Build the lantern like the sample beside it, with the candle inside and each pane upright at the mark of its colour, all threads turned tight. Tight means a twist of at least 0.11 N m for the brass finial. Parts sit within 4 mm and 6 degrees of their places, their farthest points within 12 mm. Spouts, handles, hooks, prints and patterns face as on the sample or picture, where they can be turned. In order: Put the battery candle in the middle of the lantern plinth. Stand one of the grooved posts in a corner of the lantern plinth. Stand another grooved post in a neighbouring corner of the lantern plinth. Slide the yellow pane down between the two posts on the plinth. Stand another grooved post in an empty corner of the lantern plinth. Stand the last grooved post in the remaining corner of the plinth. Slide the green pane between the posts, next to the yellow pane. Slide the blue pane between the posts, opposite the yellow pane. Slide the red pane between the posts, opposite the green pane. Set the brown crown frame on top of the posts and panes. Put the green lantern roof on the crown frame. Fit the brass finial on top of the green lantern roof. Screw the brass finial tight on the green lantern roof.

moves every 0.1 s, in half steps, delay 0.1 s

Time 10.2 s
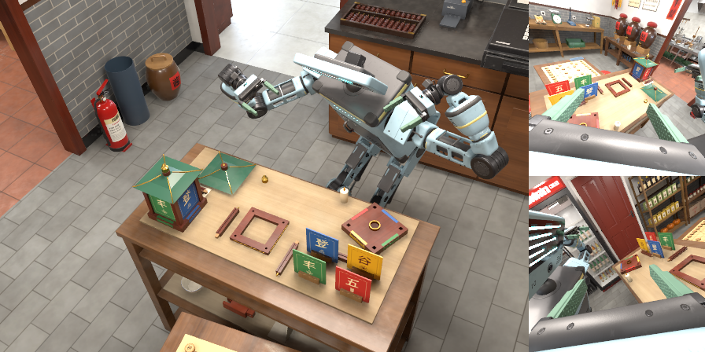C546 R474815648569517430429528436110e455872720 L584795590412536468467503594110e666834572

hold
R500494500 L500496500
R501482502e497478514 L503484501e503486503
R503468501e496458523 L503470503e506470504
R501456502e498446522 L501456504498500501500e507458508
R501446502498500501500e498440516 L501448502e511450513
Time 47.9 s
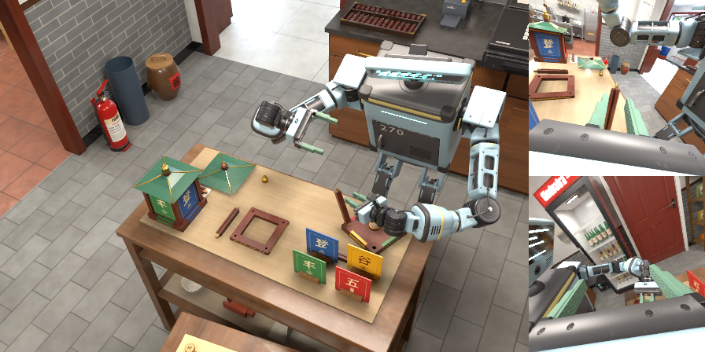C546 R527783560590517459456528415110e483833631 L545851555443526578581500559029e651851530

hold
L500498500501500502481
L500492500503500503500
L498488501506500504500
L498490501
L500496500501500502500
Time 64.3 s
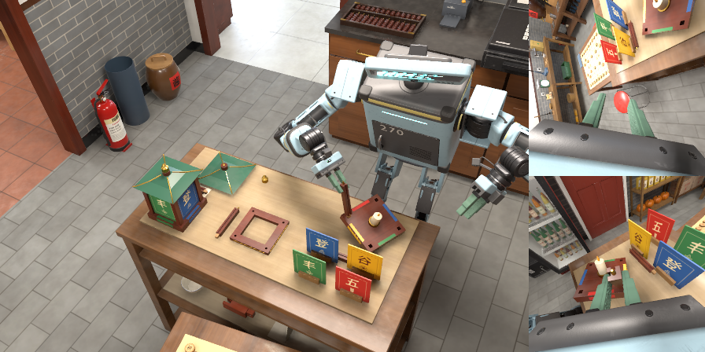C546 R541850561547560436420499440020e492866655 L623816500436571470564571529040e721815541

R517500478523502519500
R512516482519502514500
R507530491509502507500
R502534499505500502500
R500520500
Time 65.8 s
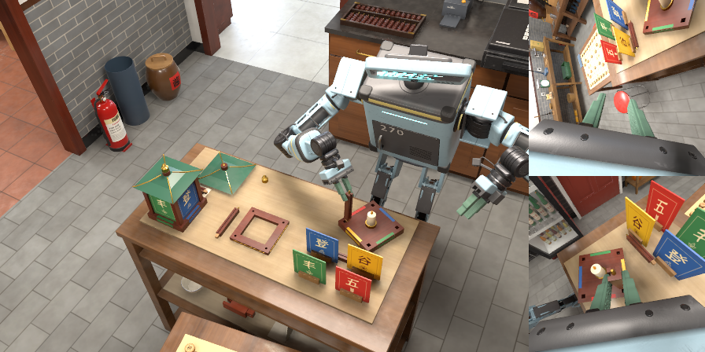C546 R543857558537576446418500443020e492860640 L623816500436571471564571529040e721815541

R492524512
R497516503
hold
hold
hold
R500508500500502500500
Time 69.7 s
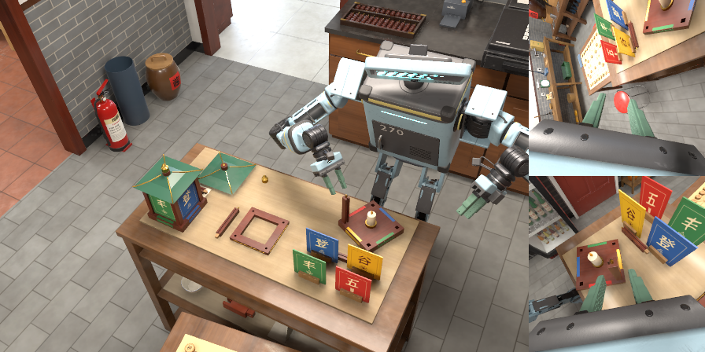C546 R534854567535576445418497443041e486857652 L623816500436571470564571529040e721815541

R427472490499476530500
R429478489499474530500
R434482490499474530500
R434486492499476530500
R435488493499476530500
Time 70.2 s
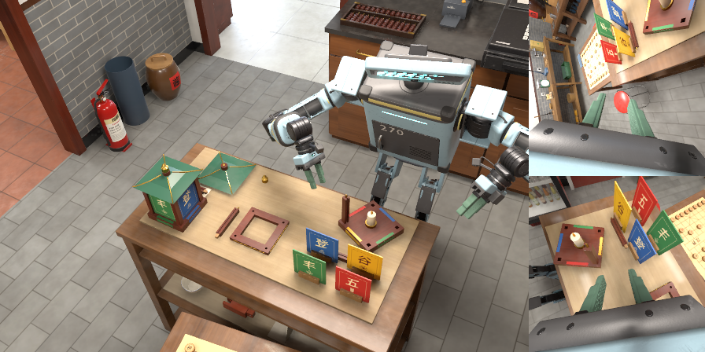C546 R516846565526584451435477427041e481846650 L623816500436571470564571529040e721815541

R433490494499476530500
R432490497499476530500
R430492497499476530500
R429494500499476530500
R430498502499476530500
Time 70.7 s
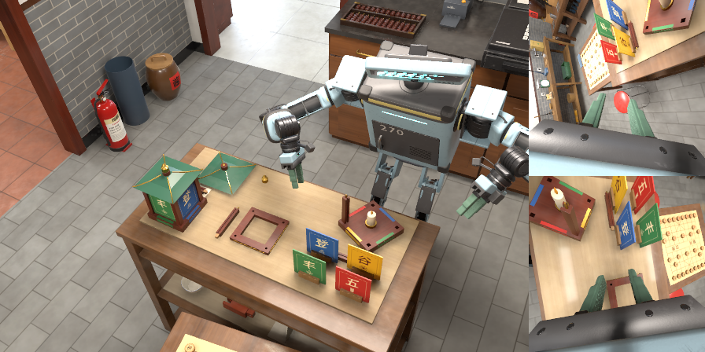C546 R497843564512589455462462415041e478838651 L623816500436571470564571529040e721815541

R429500505499474530500
R429504505498474529500
R430506508498476529500
R433508509499476530500
R434512513499476530500
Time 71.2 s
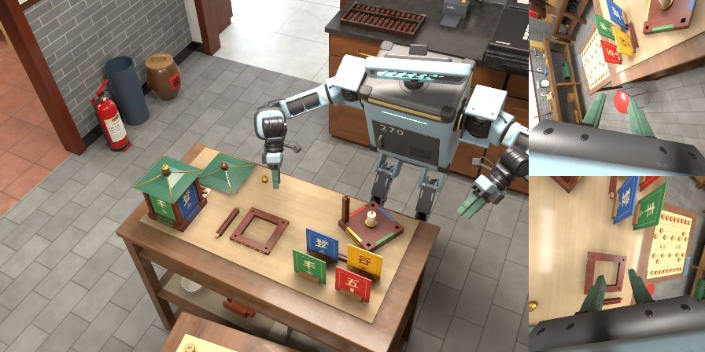C546 R478844566498590456494456411041e476834656 L623816500436571471564571529040e721815541

R434514513499476530500
R438518516499476530500
R441522519499474530500
R445524519498474529500
R448526521497476529500
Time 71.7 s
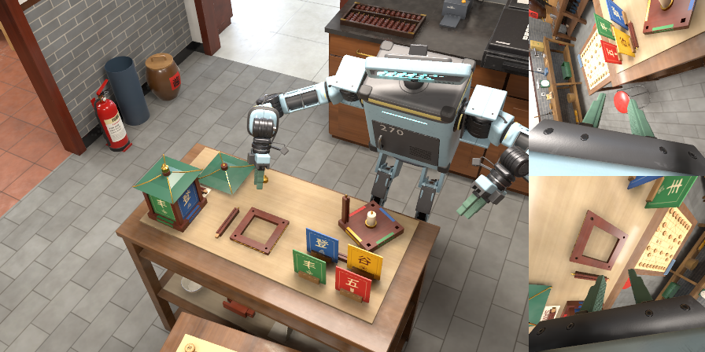C546 R461848570483587453528458413041e475833666 L623816500436571471564571529040e721815541

R451530522497476531500
R456532524499474530500
R458534525499474530500
R462536524498476529500
R465540525498476529500
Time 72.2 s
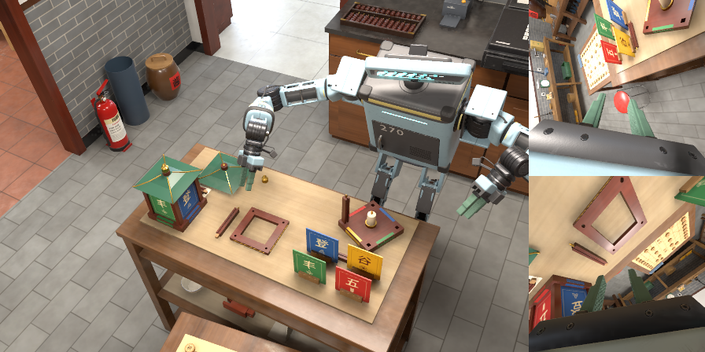C546 R448856576472579446558469424041e476831679 L623816500436571471564571529040e721815541

R469544525499476530500
R472548526499476530500
R474554527498476529500
R474564527498476529500
R478570526500478526500
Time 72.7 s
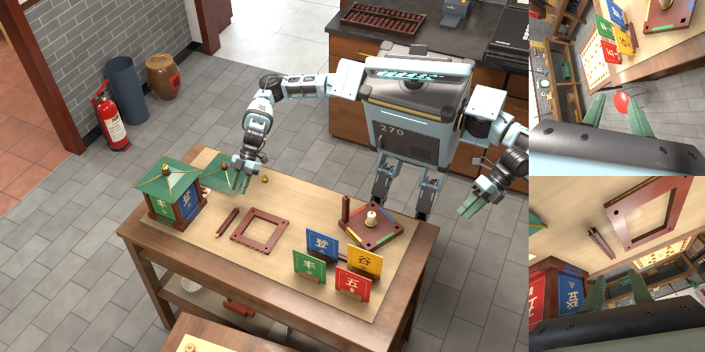C546 R439868583464570438579488440041e478828692 L623816500436571471564571529040e721815541

R484562513498484518500
R487546501497492510500
R494528496500496504500
hold
hold
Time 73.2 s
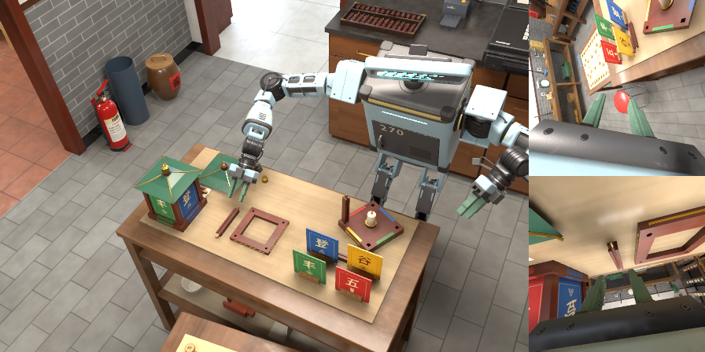C546 R435883586462564433587500451041e479829694 L623816500436571470564571529040e721815541

hold
hold
R495514487
R490530476
R485542467
R482544464500502500500
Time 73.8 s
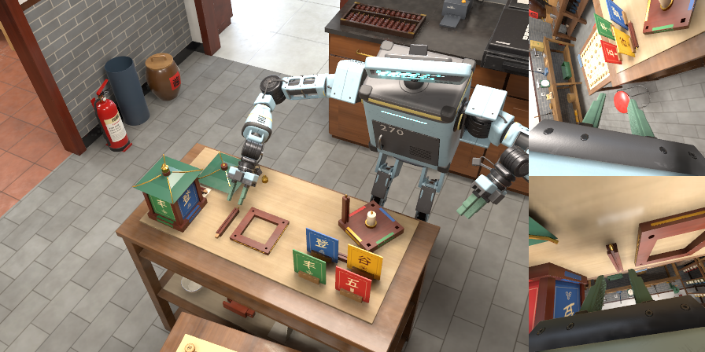C546 R434886584462564433587500451041e479833692 L623816500436571470564571529040e721815541

R484542470
R489534477
R490524480
R492518484
R495512493
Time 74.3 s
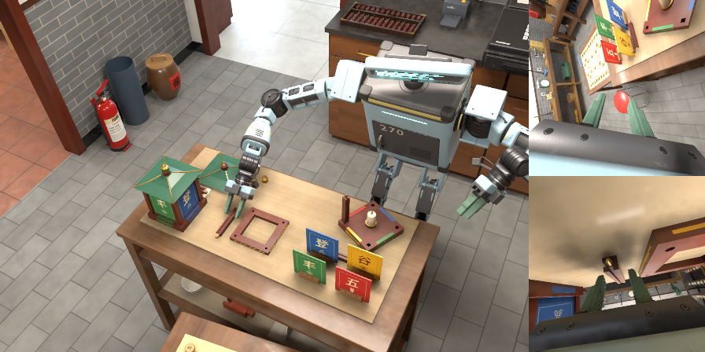C546 R431895576462564434587500450041e480842682 L623816500436571470564571529040e721815541

hold
hold
hold
hold
R500500500500500500460
hold
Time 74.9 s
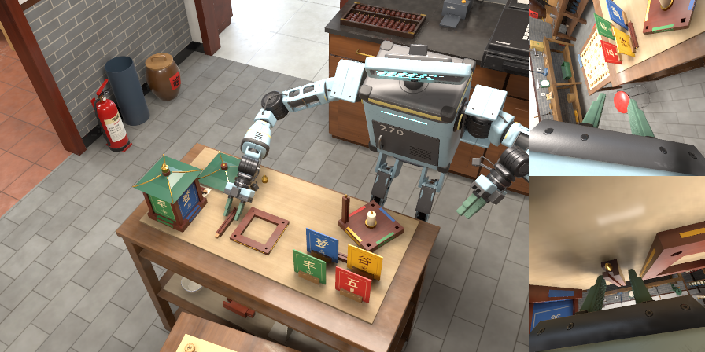C546 R430897575462564434587500450041e480844681 L623816500436571470564571529040e721815541

hold
hold
hold
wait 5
R498490501
R498472501
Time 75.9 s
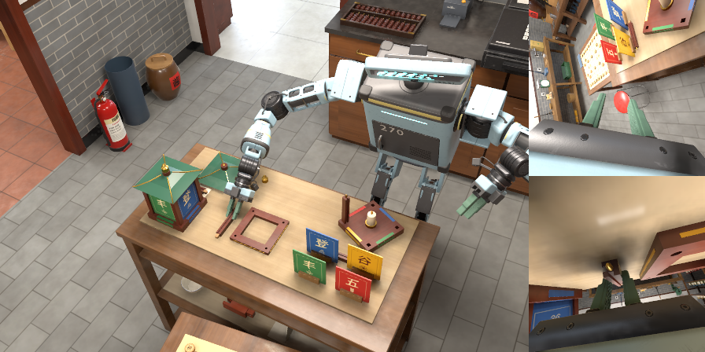C546 R430897575462564434587500450019e480844681 L623816500436571470564571529040e721815541

R503446497499502496500
R512424493496504491500
R522410491493506483500
R533402487491508478500
R543402483489512472500
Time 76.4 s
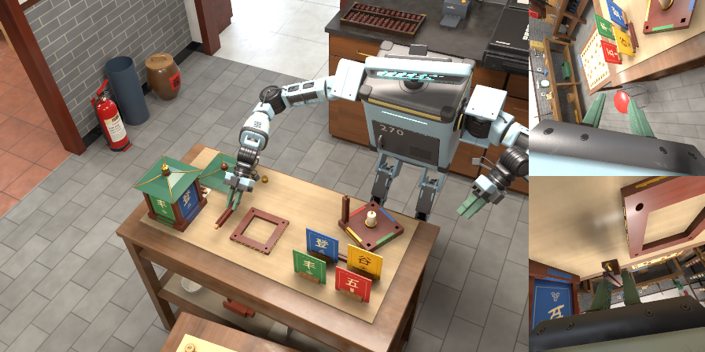C546 R433879574465565433584491447019e478838683 L623816500436571470564571529040e721815541

R548404481488514470500
R552410479489514468500
R552416479490514465500
R556424478490514465500
R557428475491514467500
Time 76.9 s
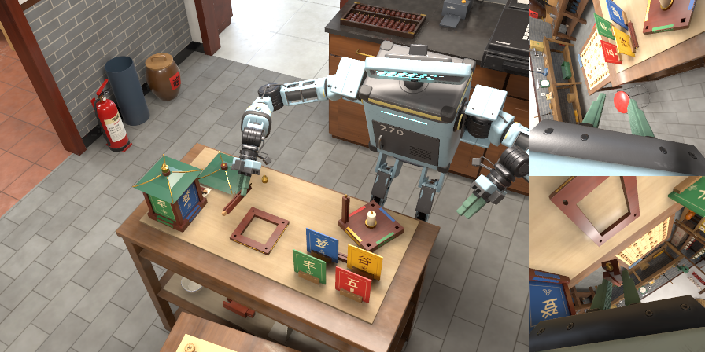C546 R447854569476567430569462439019e476833682 L623816500436571470564571529040e721815541

R559434475493514466500
R563434475495516465500
R565440474495516465500
R571444472495516465500
R573450471498516467500
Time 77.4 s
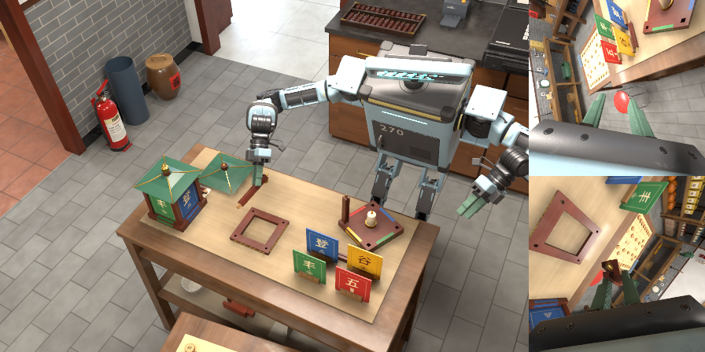C546 R464837562487569428544439434019e475832672 L623816500436571470564571529040e721815541

R574454471499516466500
R578460469499516466500
R578468469501516465500
R578474469501518465500
R580478468501518465500
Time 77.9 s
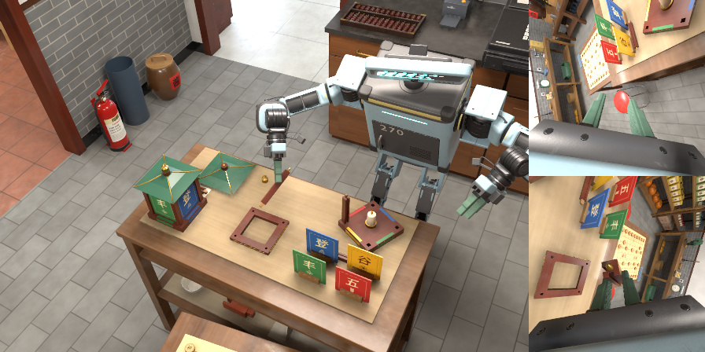C546 R484826553499571429511430429019e475832656 L623816500436571470564571529040e721815541

R580484468504518466500
R582492468506518465500
R580498468506518467500
R578504469506518467500
R577510472506518467500
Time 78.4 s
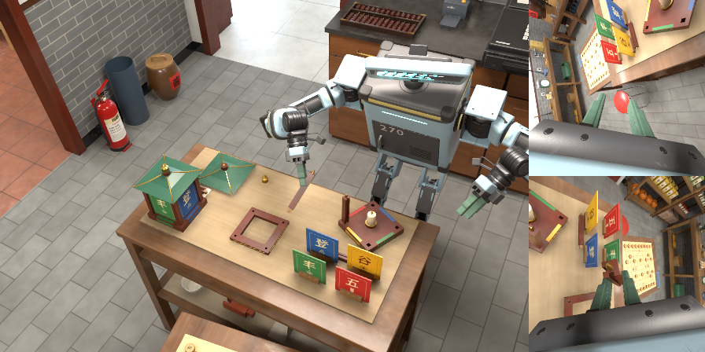C546 R506823545510573432478435427019e480832639 L623816500436571470564571529040e721815541

R577518472508518467500
R573522473511518468500
R569526473512520470500
R567532474512520470500
R566536476514520469500
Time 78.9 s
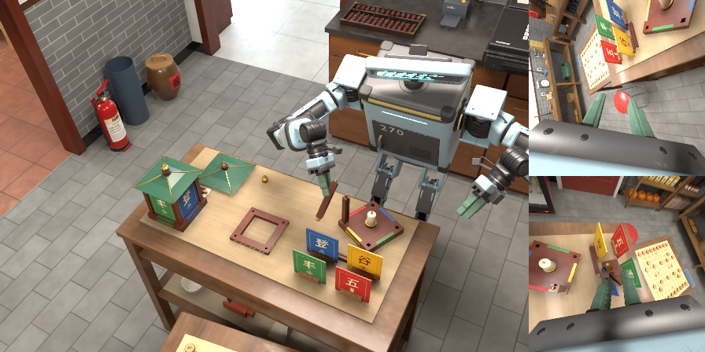C546 R526829537520575436448453429019e487836626 L623816500436571470564571529040e721815541

R560538478514520471500
R558544479514520471500e537534468
R558550479517520472500e539540474
R557558480517520472500
R555566481516520474500
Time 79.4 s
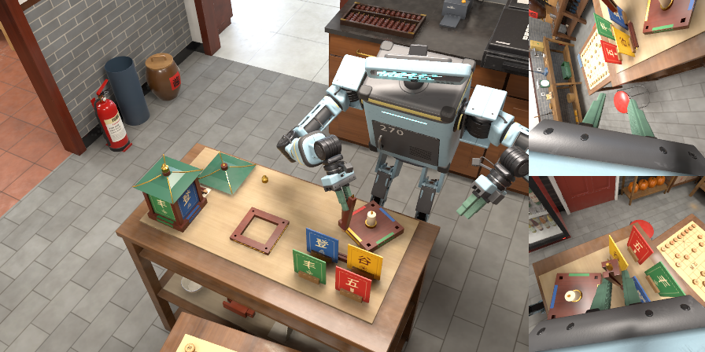C546 R542841531529576443425481436019e496844617 L623816500436571470564571529040e721815541

R551578482515518477500
R538574487512514482500
R520562492507508491500
R507538497503504497500
R502516499
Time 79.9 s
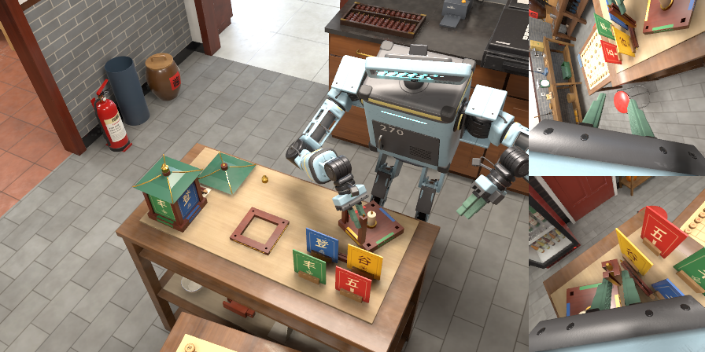C546 R552860527534577447416500445019e504855616 L623816500436571471564571529040e721815541

hold
R500500500
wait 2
R513506510
R525514520
R531520524
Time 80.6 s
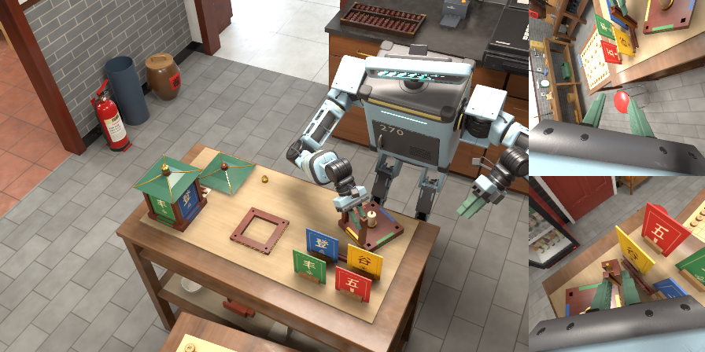C546 R553861528534577447416500446019e505856617 L623816500436571470564571529040e721815541

R530522522499500498500
R521522515
R510520509
R503512503
hold
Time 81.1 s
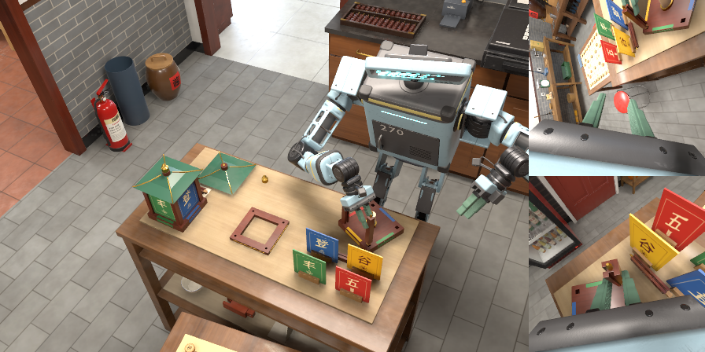C546 R559867532535577447416500446019e506861620 L623816500436571471564571529040e721815541

R500500500
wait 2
R500508500
R499516498
R500520500501502502500
R500524500
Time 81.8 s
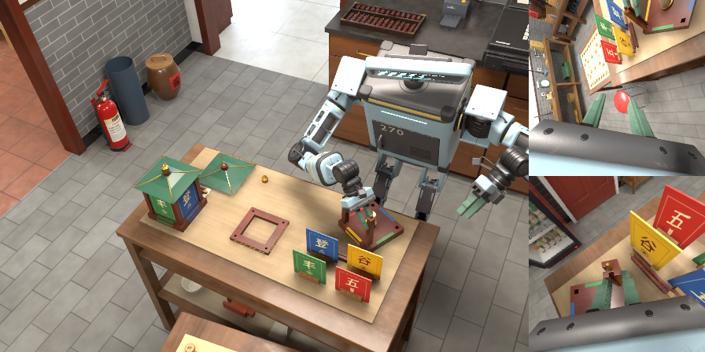C546 R560868532535577446416500446019e506862621 L623816500436571470564571529040e721815541

R500530500
R499532498
R499528498
R499518498
R500510500
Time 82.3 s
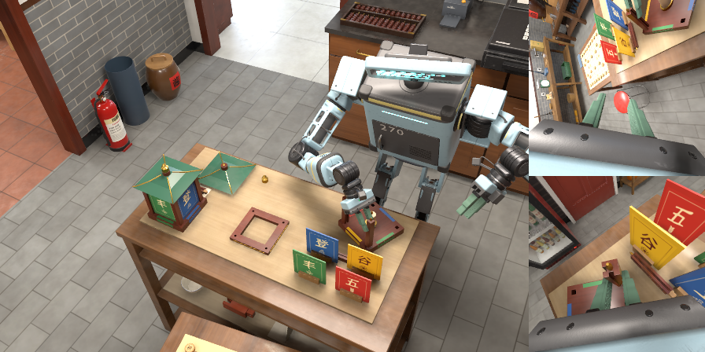C546 R560871532534576445415500447019e506863622 L623816501436571470564571529040e721815541

R500500500
R500498500
hold
hold
hold
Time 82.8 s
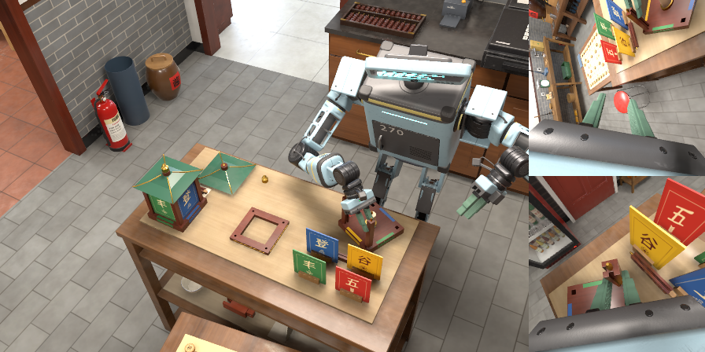C546 R560871532534577446415500447019e506863621 L623816500436571470564571529040e721815541

hold
R498498501500500500521
hold
hold
hold
R500502500
